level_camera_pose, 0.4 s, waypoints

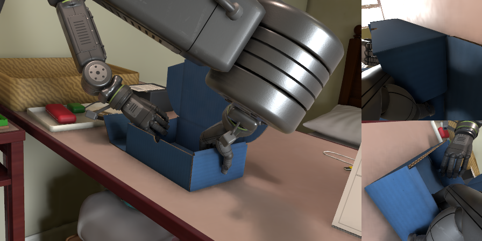R 104 290 719, 23 95 22, -70 0 72, 21, tips 13 25 103, 18 59 105, 3 58 105, -11 55 102, -23 56 92. L -24 290 894, 63 59 51, -56 -11 82, 0, tips 16 -35 105, 24 -45 105, 4 -43 104, -10 -41 102, -23 -41 92. Base. Camera 1124, 3 27 96, 100 -10 0
R526573430523595522430500572021t500500500i500500500m500500500r500500500l500500500 L494573473563559551444489582000t500500500i500500500m500500500r500500500l500500500 B500500500

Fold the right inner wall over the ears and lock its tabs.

R528573430538584538430500571002t501520493i499483496m500493498r500498500l500498500 L494574473564558550444490583000t501468482i492515492m500506497r500502498
